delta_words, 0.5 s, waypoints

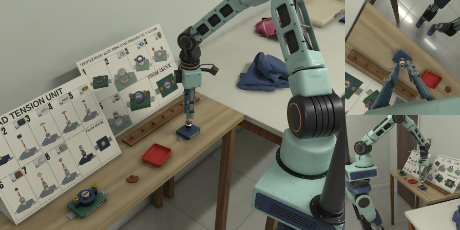R 56 933 1282, 0 100 -1, 22 -1 -98, 25. Base. Camera 1035, 0 60 80, 100 0 0

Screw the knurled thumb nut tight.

R down 1 ccw 35 B500500500
